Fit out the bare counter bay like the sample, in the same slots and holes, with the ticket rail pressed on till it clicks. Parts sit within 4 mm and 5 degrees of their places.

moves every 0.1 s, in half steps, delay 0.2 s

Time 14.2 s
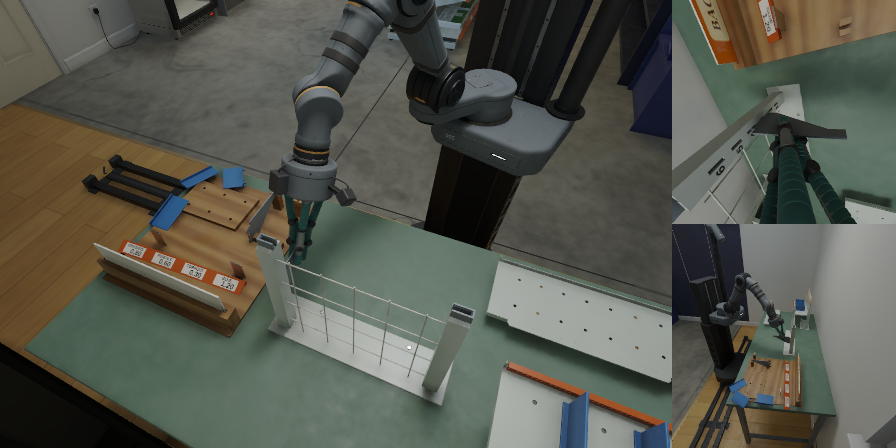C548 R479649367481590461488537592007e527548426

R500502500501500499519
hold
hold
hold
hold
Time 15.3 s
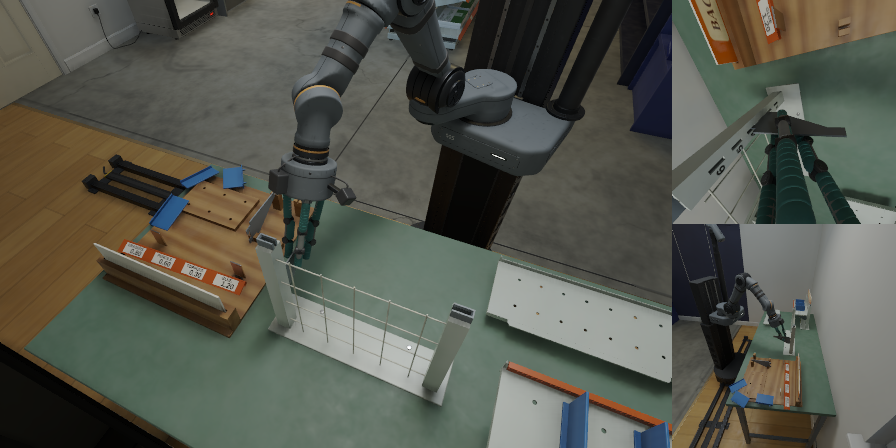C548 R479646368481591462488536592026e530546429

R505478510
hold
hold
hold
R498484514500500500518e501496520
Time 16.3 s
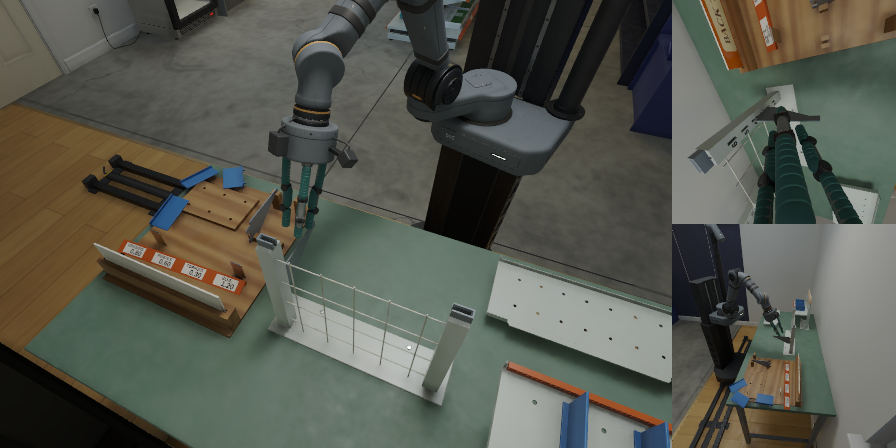C548 R479635378481590462488536592041e533542439

R458532583
R458540580
R458546577
R460550574
R460554572500500500500
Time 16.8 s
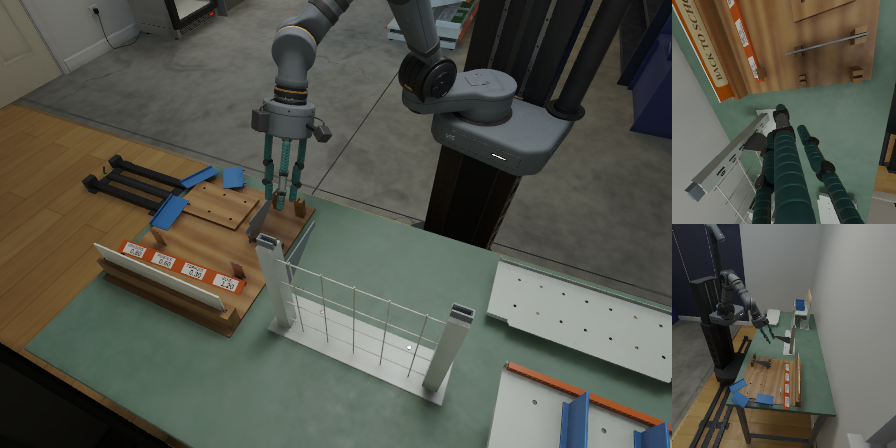C548 R468640400481591462488536592044e526543451

R460556569
R461558562
R466558550500500500500
R475550531
R484536512
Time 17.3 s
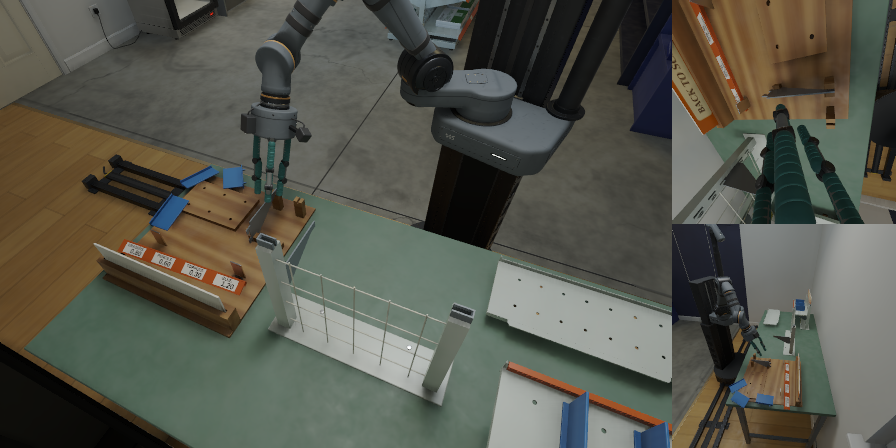C548 R457655419482591462488537592044e512550460

R495518503
hold
hold
hold
hold
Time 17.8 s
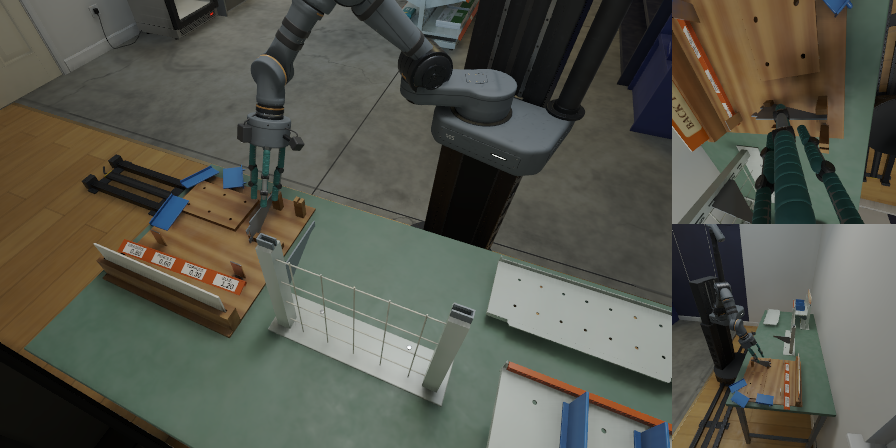C548 R453663424482591462488536592044e506555462

R497516492500502500500
R494530486
R491538484500502500500
R491538484
R494534486
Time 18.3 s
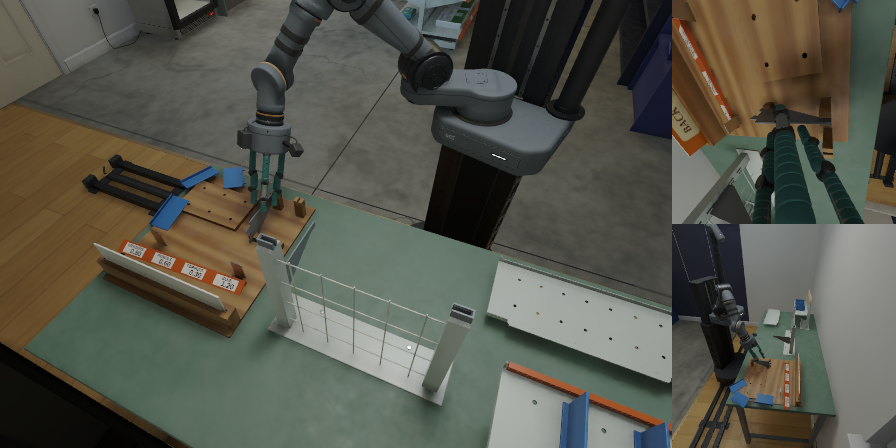C548 R452667422482591462489536592044e504557461

R497526489
R497512495
R499502499
hold
R500500500500500500460
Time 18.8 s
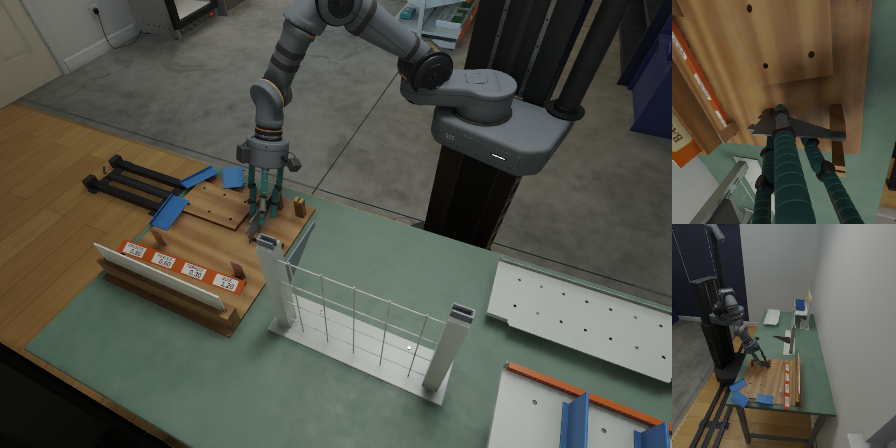C548 R451674419482591462489536592044e500562458

R500500500500500500460
R500500500500500500460
R500500500500500500461
hold
hold
hold
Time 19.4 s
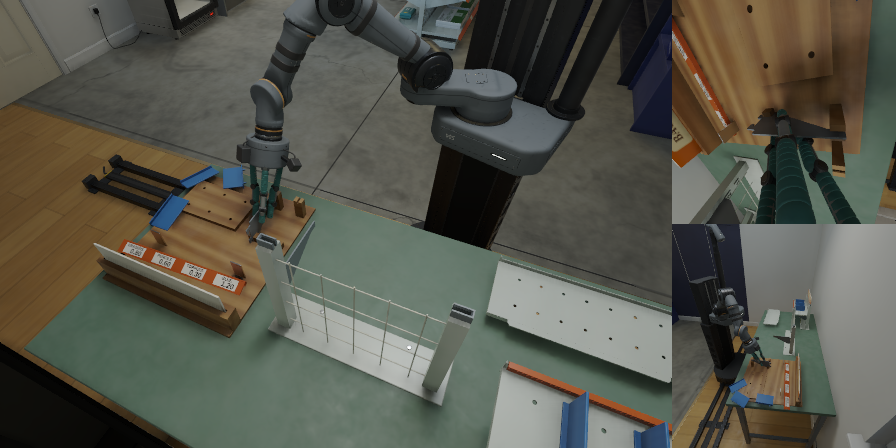C548 R451674419481591462489536592022e500562458

hold
hold
hold
R500494500
R500480500
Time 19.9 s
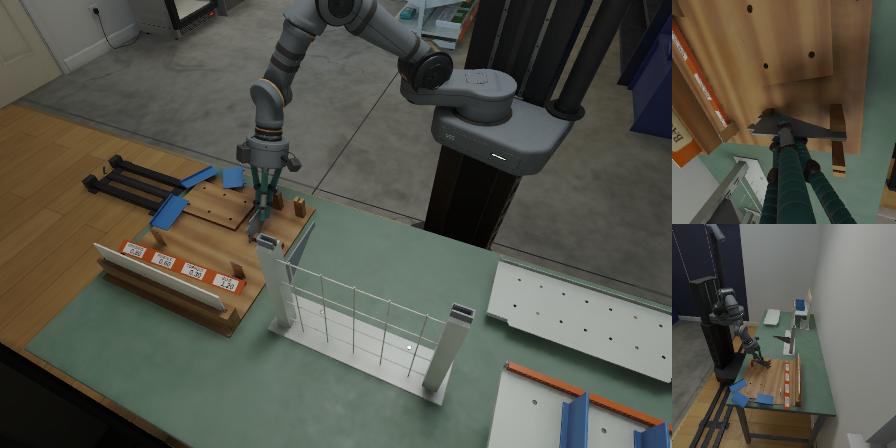C548 R451674419482591462489536592007e500563458

R500468500
R500462500
R500464500
R501472501
R500482500
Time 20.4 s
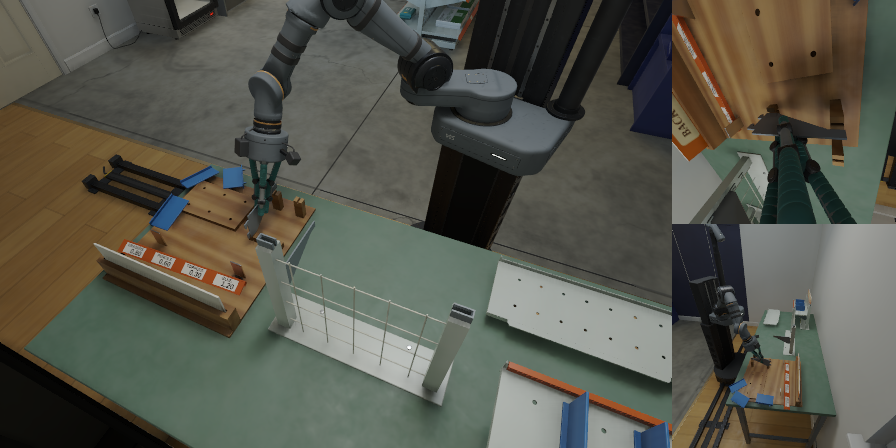C548 R451667419481591462489536592007e504558458

hold
hold
hold
R505474497
R514448491
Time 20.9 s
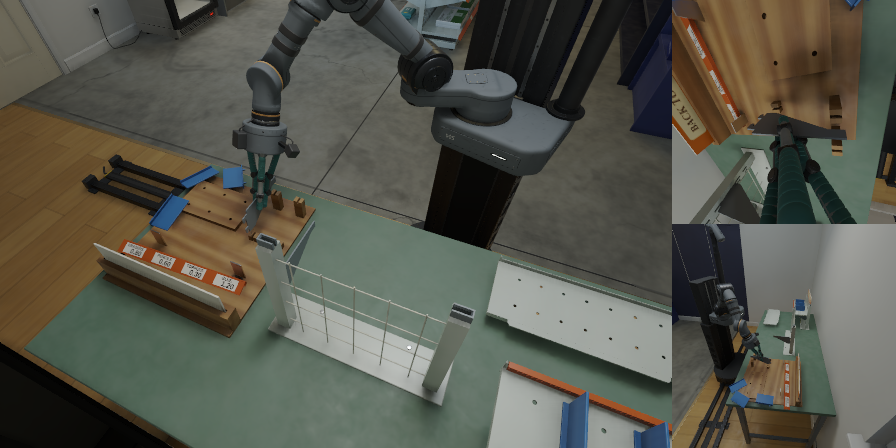C548 R451664419482591462489536592007e505557458

R529428483
R541416475
R551412467
R560416463
R568426456
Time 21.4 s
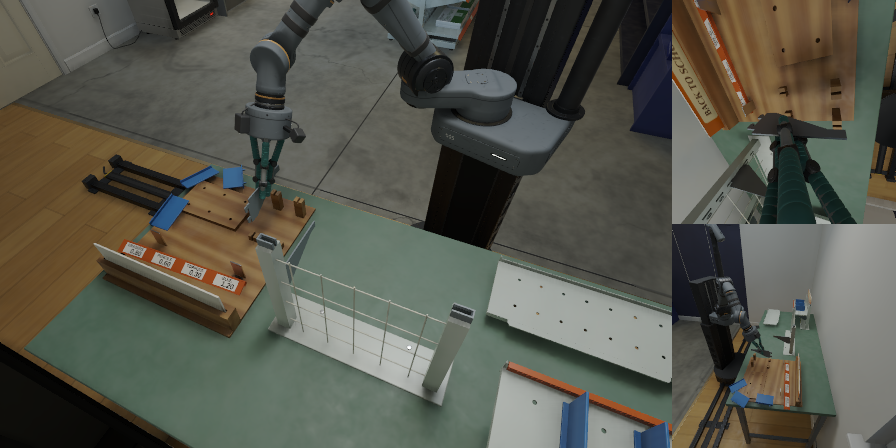C548 R457647415481590462489537592007e519546457

R575434452
R579444447
R585454444
R589466443e562488494
R592478442501498499500
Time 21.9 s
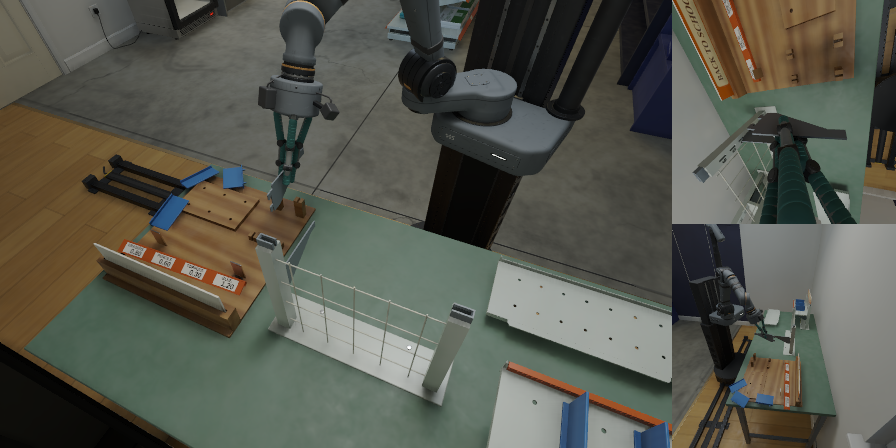C548 R475630404481590462489537592007e536539455

R592488442
R593498438
R593508438
R590514441
R590520441
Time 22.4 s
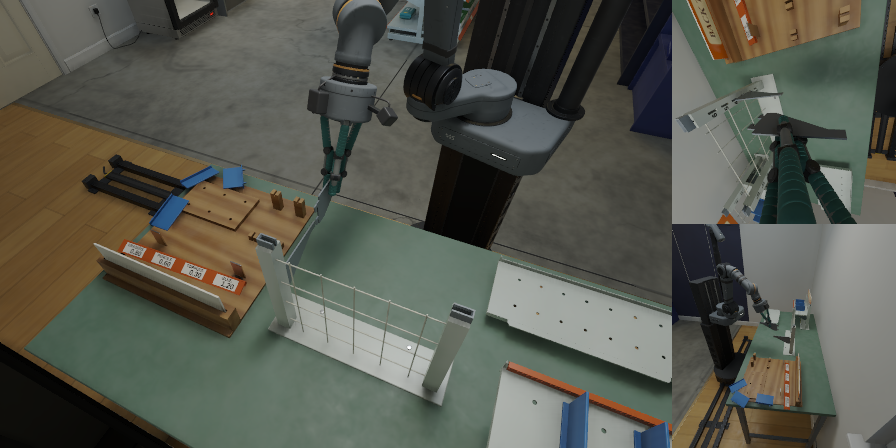C548 R500625388481591462489536592007e553536452

R589526440
R586530440
R586532440
R586534440
R584534439
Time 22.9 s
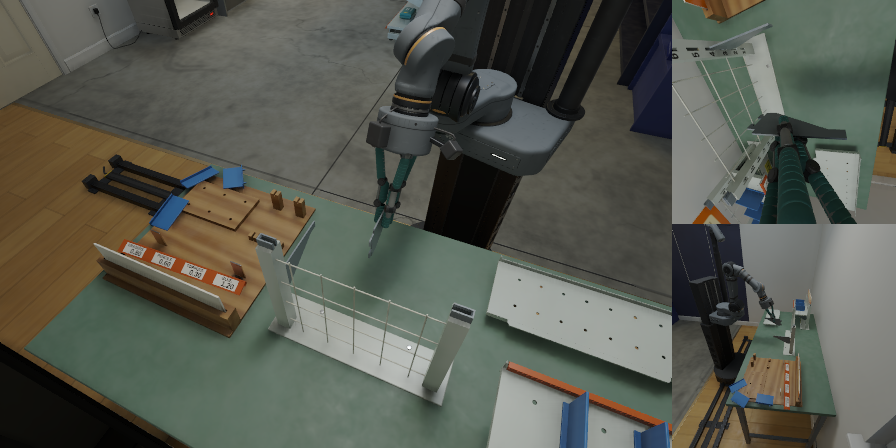C548 R526632370482591462489537592007e565536440

R580536437
R576534433
R567532428
R557528427
R535522440
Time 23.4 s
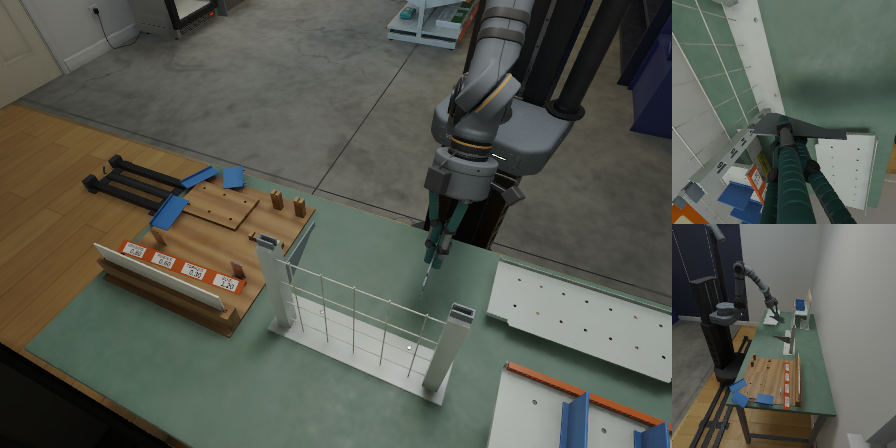C548 R548642352482591462489536592007e576537420

R513514455
R500506476
hold
hold
hold
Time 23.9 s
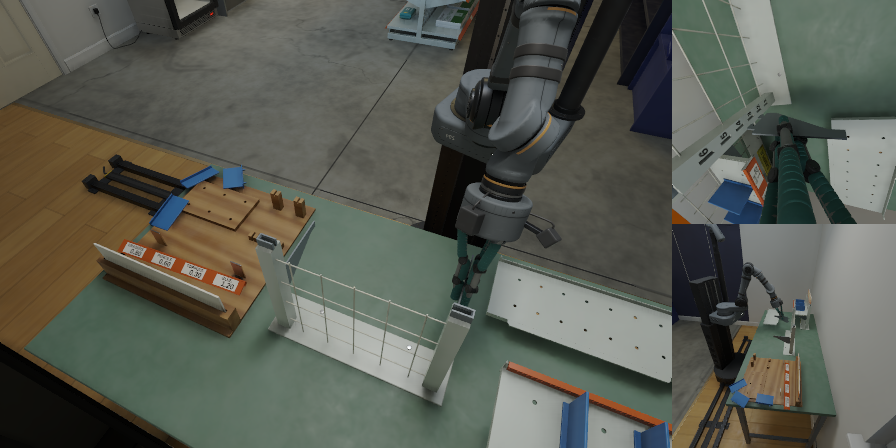C548 R554646339482591462489537592007e579540409

hold
hold
hold
R495500488500498503500
R491502474
R490502472
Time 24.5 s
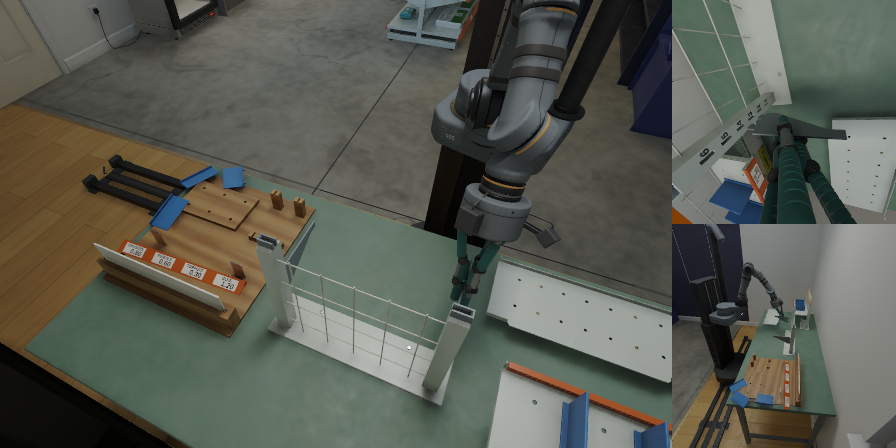C548 R554646340482591462489537592007e579540409

R489500477
R491500484
R494504486
R497512492
R498516496
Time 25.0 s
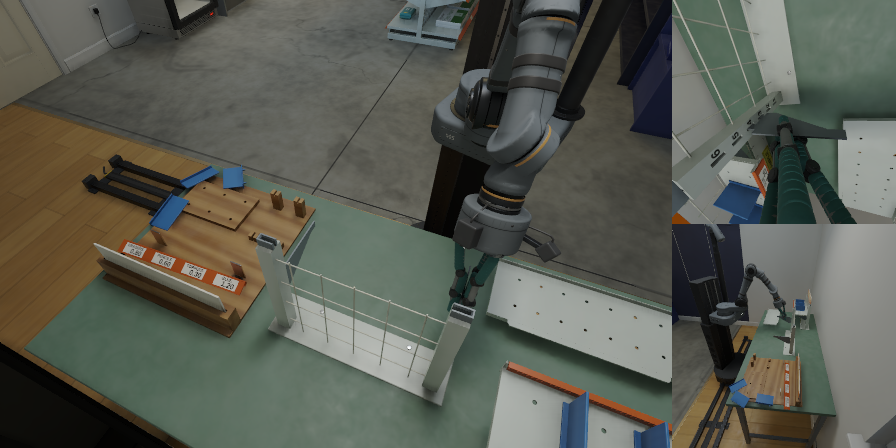C548 R552647333482591462487536592007e577542404

R500510500
hold
hold
R500500500500500500519
hold
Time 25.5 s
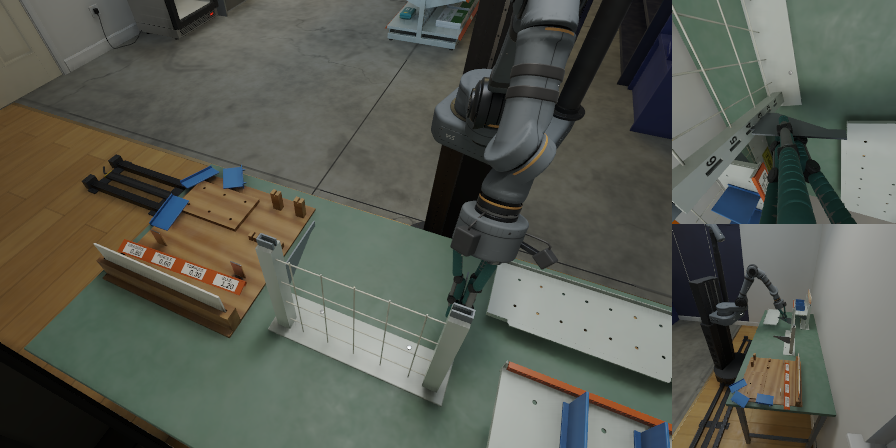C548 R551649332482590461487537592007e577543402

hold
hold
hold
hold
R500496503
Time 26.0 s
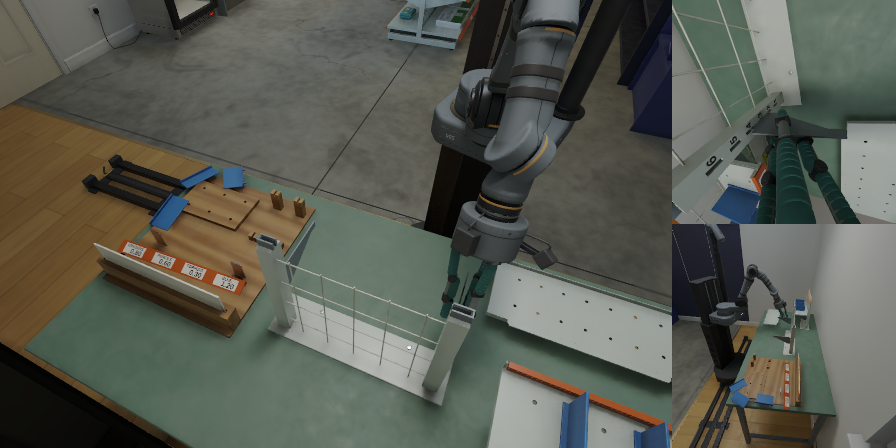C548 R551649332482590461487537592026e577543402

R505478510
R508460518
R510454519
R509460516
R505476510
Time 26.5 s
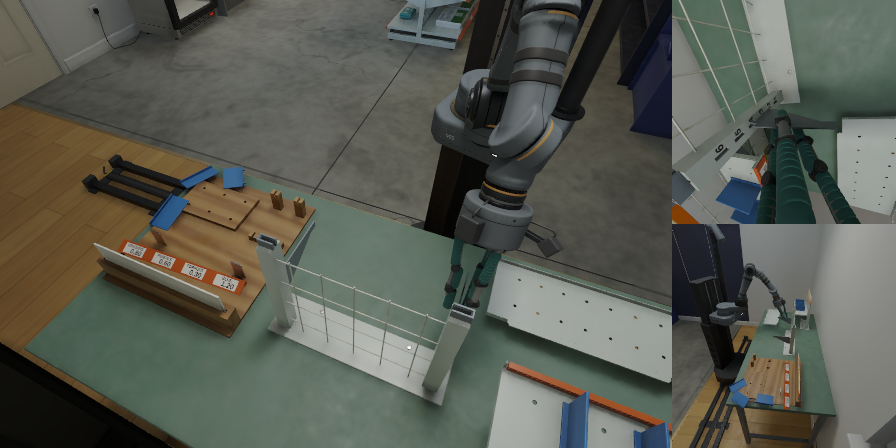C548 R553642336481590461487537592026e578540409

hold
hold
hold
R510488507501492501508
R523474513503484503500
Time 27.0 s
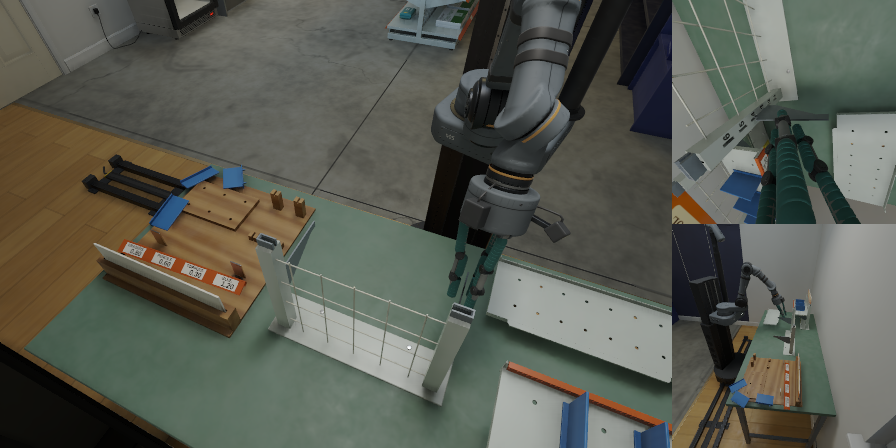C548 R553639337482590461487537592026e579539411

R542468522503476505500
R559472524503468508500
R572482524503464508500e514494542
R576492523503464508500
R576502523503466508500
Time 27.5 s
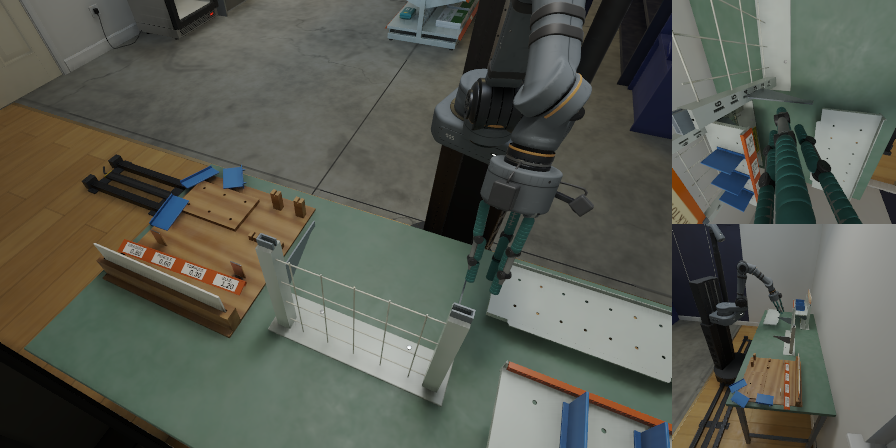C548 R564633341485590460466534588034e582537420

R578510521503466508500
R578516521506464508500
R575520521506464508500
R571522520508466509500
R572526519509466508500
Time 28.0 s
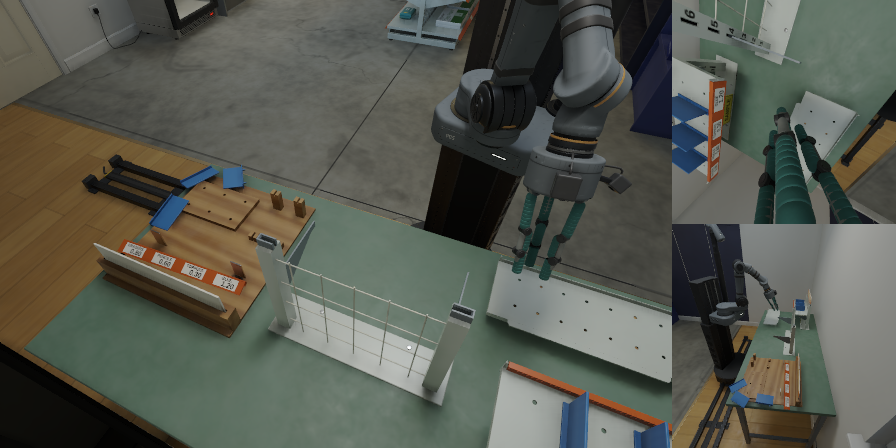C548 R585634347491591459436526572034e587536427

R569528519512466508500
R565528518515466508500
R562528518516468506500
R562530518516468506500
R559532518517468505500
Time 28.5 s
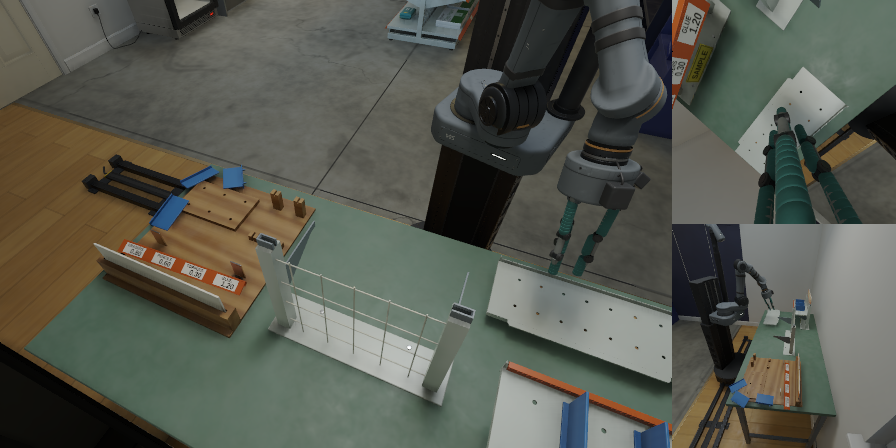C548 R605642353495594467413512548034e595537421

R559532518519468506500
R558532517520468505500
R555534517520470502500
R552534517518470500500
R550536516518468500500
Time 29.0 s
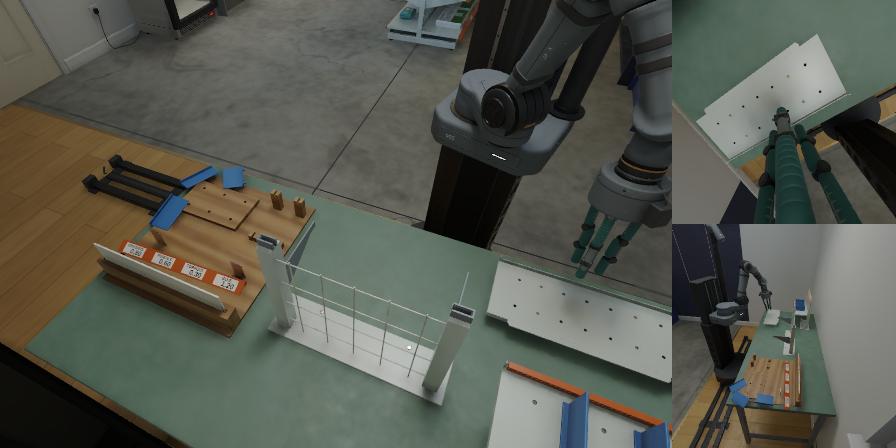C548 R621651358497599484402501521034e603540409

R546540514518470500500
R540540512515472498500
R527534508511478497500
R514526505508486497500
R506514503504492498500
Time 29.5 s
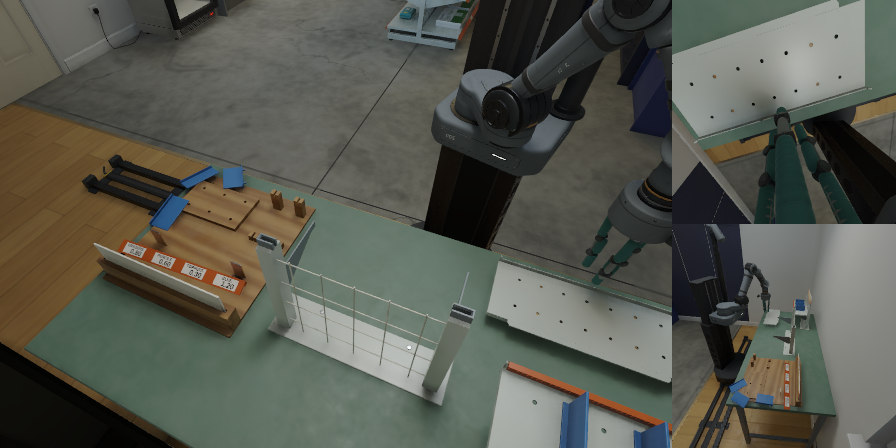C548 R632662361499600498400499495034e612546398

hold
hold
hold
hold
R500516497
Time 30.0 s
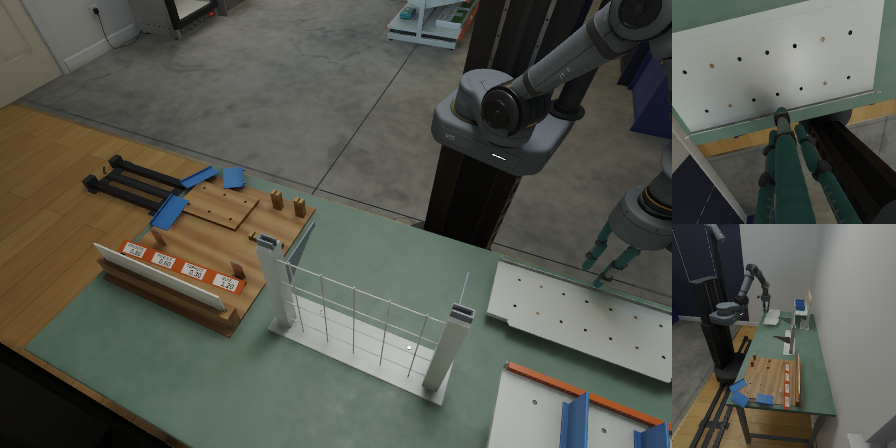C548 R633663362500600500400500491034e613547396

R500530497499500499500
R499540499
R499540499499500499500
R500536500
R500526500
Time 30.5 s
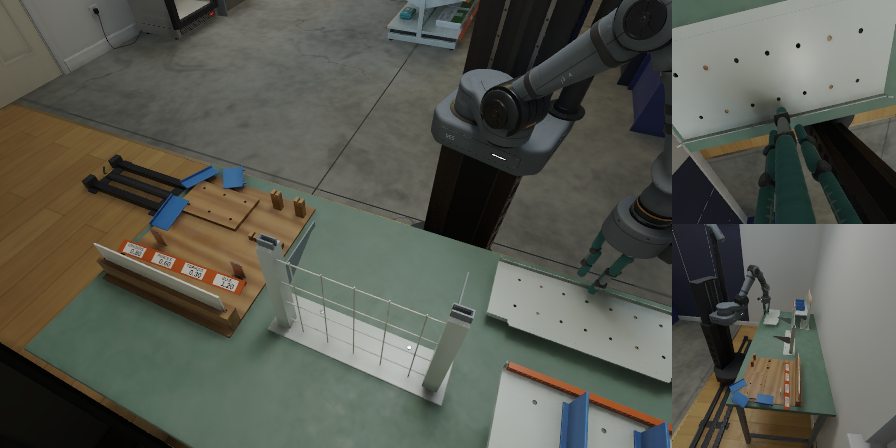C548 R633671361501600500400501491034e615551392

R500514500
R501508501500500500466
hold
hold
hold
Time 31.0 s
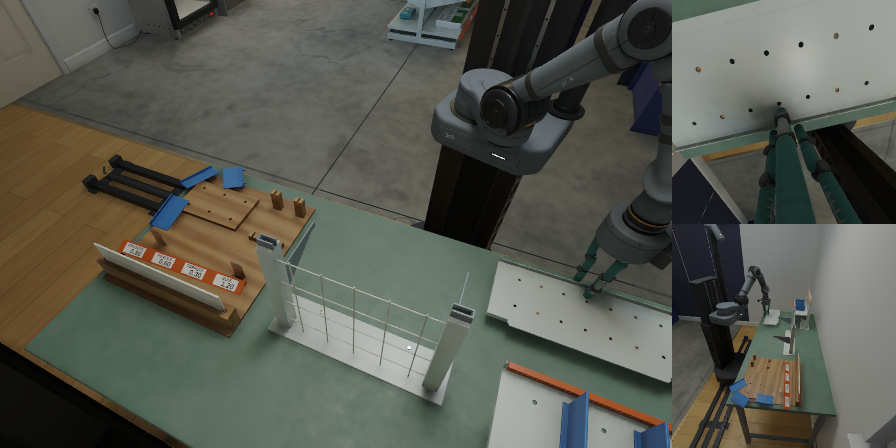C548 R633674361500600498400500491030e616552391

hold
hold
hold
hold
R500502500
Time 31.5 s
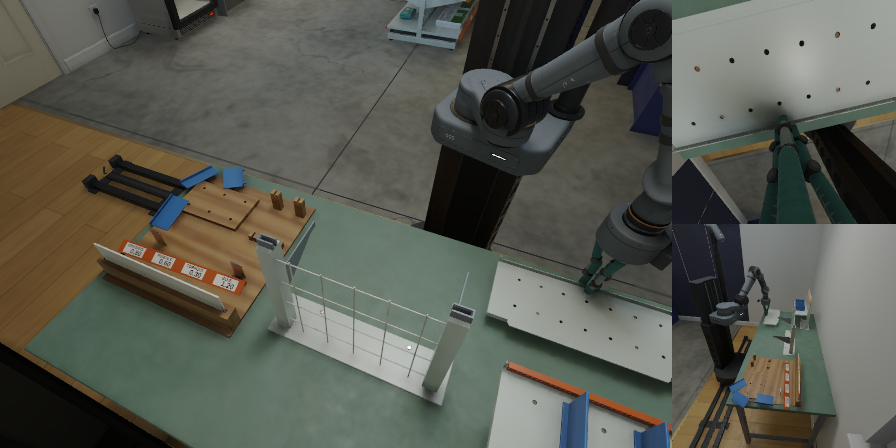C548 R633674361500600498400500491009e616552390

R500490500
R500476500
R500468497
R500472497
R500480500
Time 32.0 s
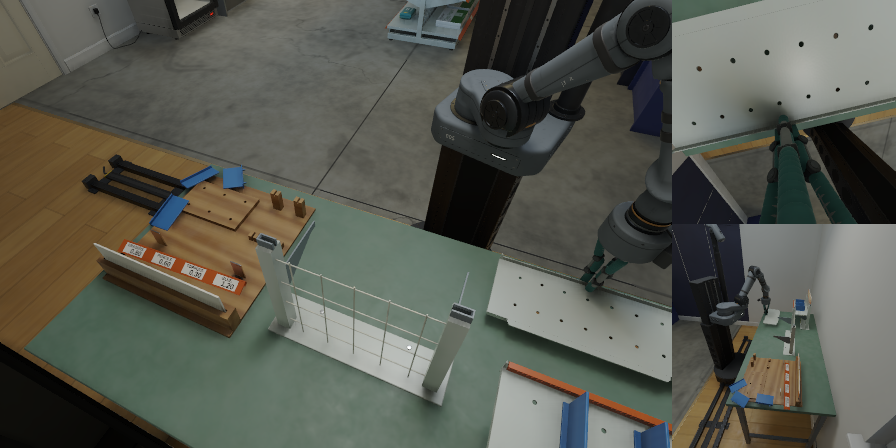C548 R633671361501600500400501491008e615551392

R500490500497500500500
hold
hold
R495478506
R489458512496500502500
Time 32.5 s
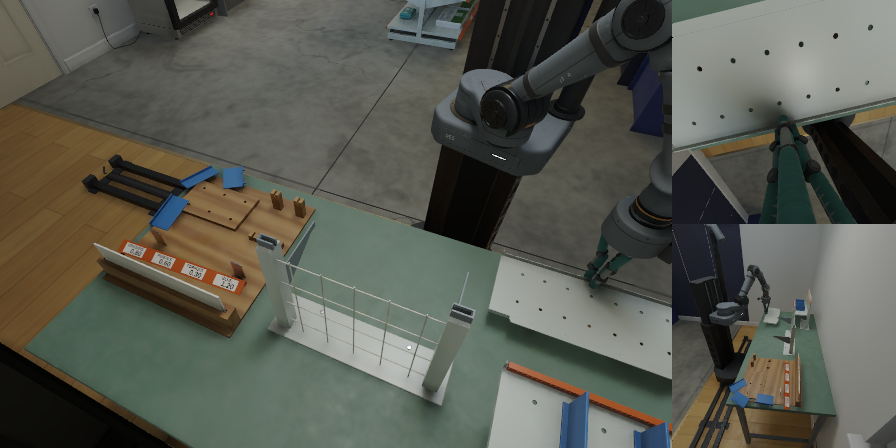C548 R633669361501600500400501491008e614550393

R474442523
R462434533
R446430540
R434432543
R425436545497500503500
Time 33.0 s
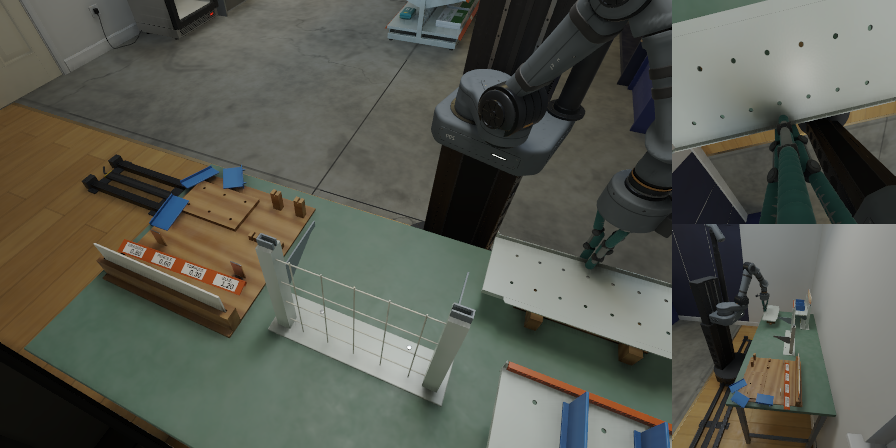C548 R625654368501600498400501491008e603541407

R419442543
R413448537
R410452532500502503500
R405458528
R402462525
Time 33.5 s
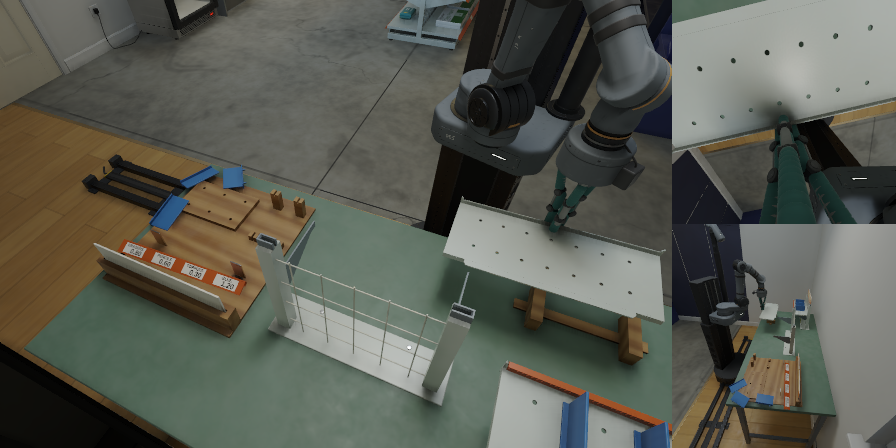C548 R605640378501600497400501491008e588537425

R399466520497500503500
R397470516
R396472514
R394476510
R393480506
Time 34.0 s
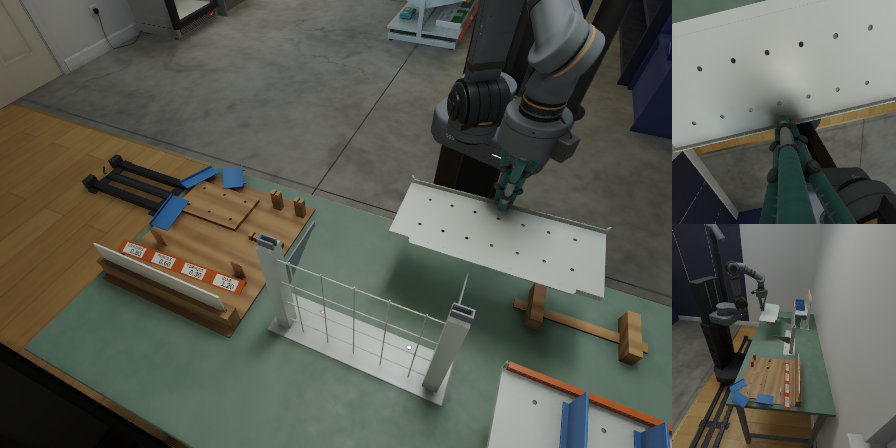C548 R575631385500600497400500491008e573537441

R394484502496500504500
R394490496
R395494492
R396504482
R402514474
